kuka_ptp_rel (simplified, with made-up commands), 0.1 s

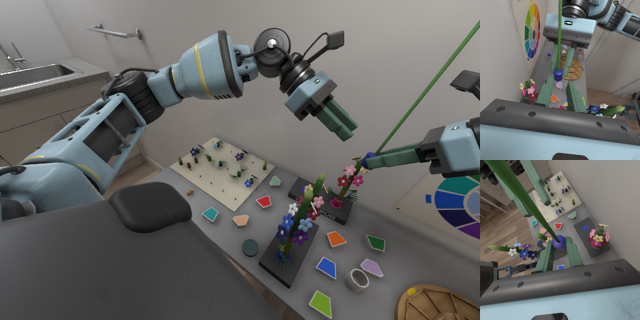R joints 114 18 -68 80 -72 73 -20, 549 51 287, -7 71 -71, 98 -9 -18, 24. L joints 117 52 -74 99 -51 57 -42, 538 121 330, 11 -86 -50, -99 -12 0, 27. Torso joints 398. Base. Head 44 42. Camera 177 58 523, 53 52 -67, 70 -71 0

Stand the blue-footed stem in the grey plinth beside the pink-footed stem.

R: PTP_REL {A1 0.43, A2 -0.61, A3 0.20, A4 -0.77, A5 -0.01, A6 1.43, A7 -4.02}
R: GRIP(0.0)
